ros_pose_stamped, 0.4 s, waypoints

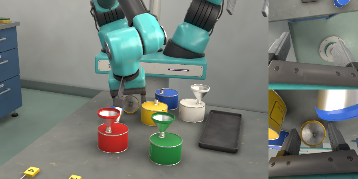R 687 -14 28, -39 7 -92, 10 -99 -12, 63. L 506 309 278, 44 -21 -88, -47 -88 -3, 94. Camera 1622 102 382, -94 -11 -32, -12 99 3
right_pose: {position: {x: 0.6874, y: -0.0135, z: 0.0281}, orientation: {x: -0.977, y: -0.063, z: 0.198, w: 0.051}}
right_gripper: {position: 0.0630}
left_pose: {position: {x: 0.5060, y: 0.3085, z: 0.2775}, orientation: {x: 0.938, y: -0.240, z: 0.245, w: 0.049}}
left_gripper: {position: 0.0940}

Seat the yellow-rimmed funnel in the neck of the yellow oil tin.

right_pose: {position: {x: 0.6874, y: -0.0135, z: 0.0283}, orientation: {x: -0.977, y: -0.063, z: 0.198, w: 0.051}}
right_gripper: {position: 0.0433}
